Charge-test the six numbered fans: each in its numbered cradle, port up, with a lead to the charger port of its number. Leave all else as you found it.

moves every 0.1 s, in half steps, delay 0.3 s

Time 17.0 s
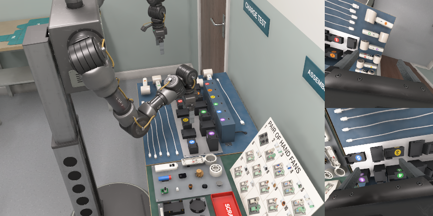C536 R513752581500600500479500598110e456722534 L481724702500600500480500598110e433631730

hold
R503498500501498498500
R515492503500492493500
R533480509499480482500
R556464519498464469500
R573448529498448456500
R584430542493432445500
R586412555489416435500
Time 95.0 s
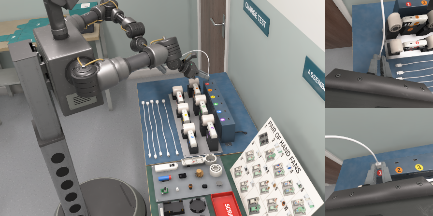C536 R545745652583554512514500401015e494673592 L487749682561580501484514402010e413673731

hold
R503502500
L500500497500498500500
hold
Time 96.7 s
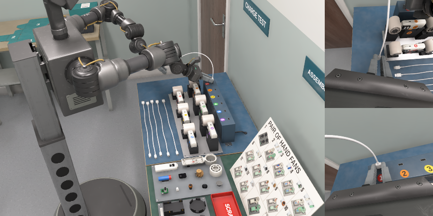C536 R549750653585552510512500401015e491678595 L487749681563578502487513402010e412674731

R499528499
hold
R499520499
hold
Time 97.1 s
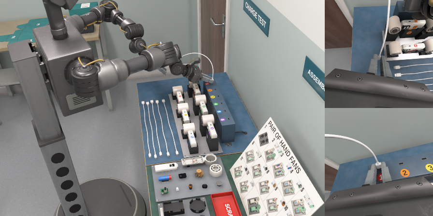C536 R549752653585552510512501401015e491679595 L487749681563578502487513402010e412674731

hold
R500510497
R500502497498500507513
R499500499
hold
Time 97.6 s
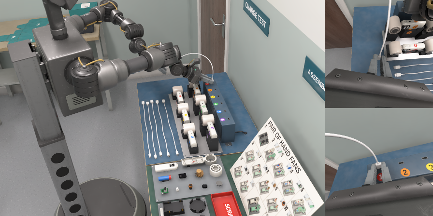C536 R548752653585552510512501401015e491680595 L487749681563578502487513402010e412674731

R499498499
R497496500
R483488497
R465478495500498500500
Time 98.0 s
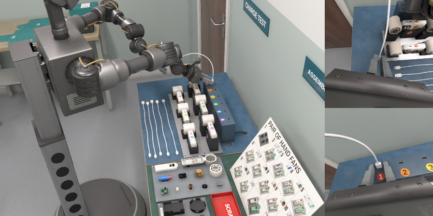C536 R548752653584554510512500401028e491679595 L487749681562578502487513402010e412674731

R446472491499494501500
R434474483496488504500
R427482470490472510500 L502498493499500499500
R429490458486456514500 L505500485499498496500
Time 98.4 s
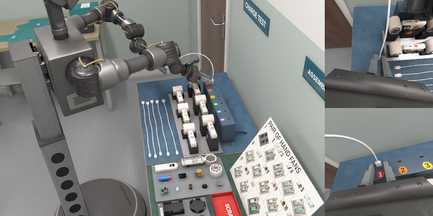C536 R544749652583554511513500401028e492676593 L487749681562578502487513402010e412674731

R437500447480448517500 L510502470497494491500
R443510441476444518500 L513502459496490490500
R445516437473444518500e544458405 L515502455496490487500
R440518432471444516500 L515504455496490487500e536520471
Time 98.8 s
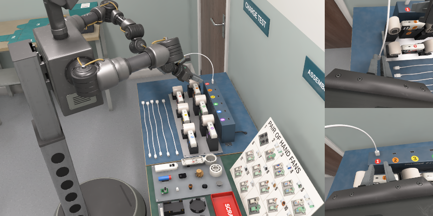C536 R530746646576561524534495406028e501668581 L488749679564577502488512402010e414675730

R435518430469446514500 L515506455495490486500e536520468
R429520427466446514500 L515504452495488486500e542520465
R425524422464446512500 L515506449495488486500e542524460
R426524424464448512500 L517504448496488484500
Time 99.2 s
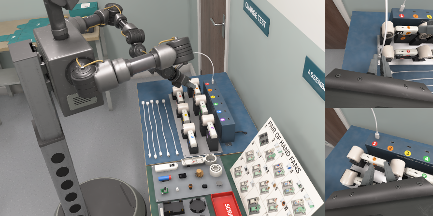C536 R518749634557574537567485427028e508660563 L491750670570571504496510401010e421679724

R431528428464450512500 L515506449496490484500
R438526435467452512500 L514504454495492486500
R450524445473456512500 L513504462495492489500
R464520457479464510500 L510504470497494491500
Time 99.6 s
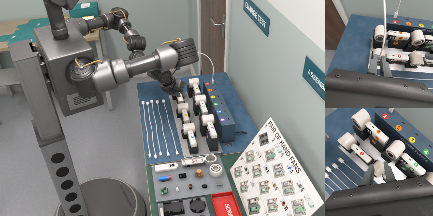C536 R506752621540585536587477456028e510658555 L494751662576565507504507400010e427683718

R475514468483474508500 L509504478497496494500
R481510477489482505500 L506504486499498496500
R488506487493488504500 L504502493
R492504491496492504500 L504502496500500497500
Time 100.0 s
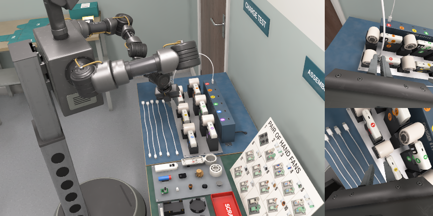C536 R496757609524593528597479488028e511658549 L496752654580559510510503401010e432689711

L513510488499498496500
L522518482497498494500
L523520483497498494500
L519516493
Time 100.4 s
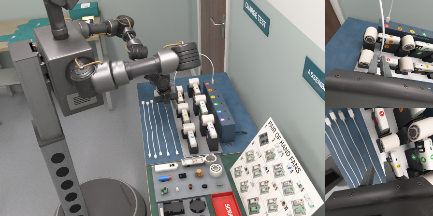C536 R493759606518595524598481499028e512658548 L497752652581557510511502401010e434690709

L511512497499500499500
L510508502
L506506500
hold
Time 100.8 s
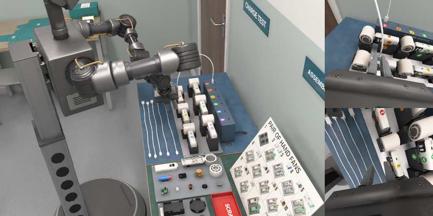C536 R493759606518595524598482499028e512658548 L502756649583555511512501401010e437688705

L501502499
hold
hold
L500500500
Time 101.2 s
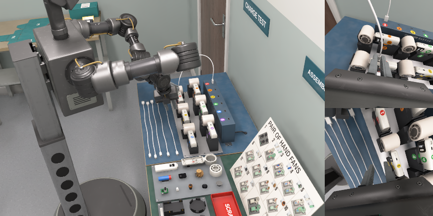C536 R493759606518595524598482499028e512658548 L503757649583555510512500401010e438686704

hold
L501500501
hold
L500500500
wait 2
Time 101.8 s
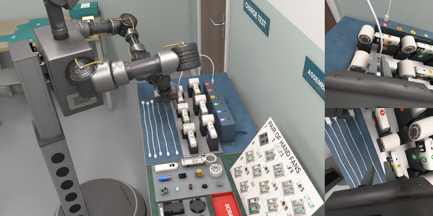C536 R493759606518595524598482499028e512658548 L503758649583555510512500401010e438686704

hold
L499502496
L499504493
L500508494
L500512497
L500514500
L500514500
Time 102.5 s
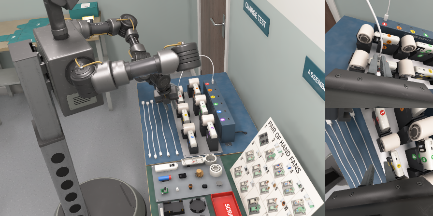C536 R493759606518595524598482499028e512658548 L503758648583554510512500401010e438687703

L500510500501500501500
L499510499
L500514500500500503500
L500520500
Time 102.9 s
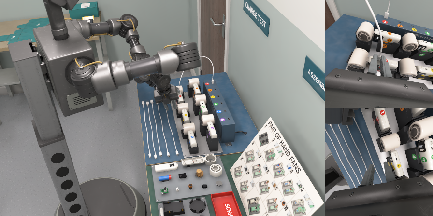C536 R493759606518595524598482499028e512658548 L503761648583554510512500401010e439687702

L500524500
L500526500
L499522499500502506500
R503502500
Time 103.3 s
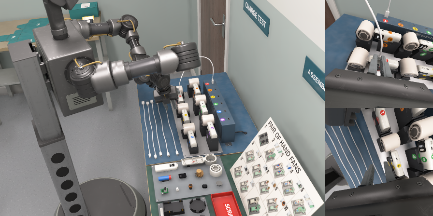C536 R492758606518595524598482499028e512658548 L503762648583554511513501401010e440687701

hold
hold
hold
L499510499
